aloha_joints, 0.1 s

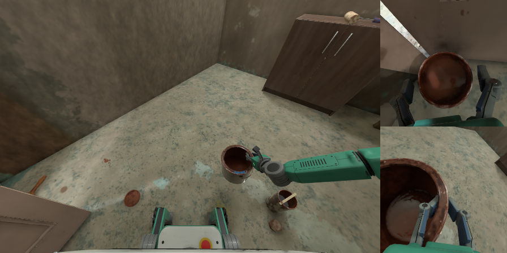R joints 71 51 48 105 -20 51 113, 488 -341 365, 77 7 -64, 21 -96 15, 9. L joints -30 44 140 49 -35 32 172, -68 717 114, 8 61 -79, 99 -13 0, 116. Torso joints 16. Base. Head 0 48. Camera 120 0 1018, 67 0 -75, 0 -100 0
[-0.532, 0.765, 2.445, 0.862, -0.604, 0.557, 2.996, 1.00, 1.236, 0.889, 0.836, 1.836, -0.344, 0.884, 1.971, 0.08, 0.016, 0.000, 0.000, 0.000, 0.002, 0.839]

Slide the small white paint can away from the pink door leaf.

[-0.499, 0.747, 2.439, 0.801, -0.595, 0.494, 3.002, 1.00, 1.242, 0.905, 0.840, 1.849, -0.350, 0.864, 1.984, 0.01, 0.016, 0.000, 0.000, 0.000, 0.003, 0.839]
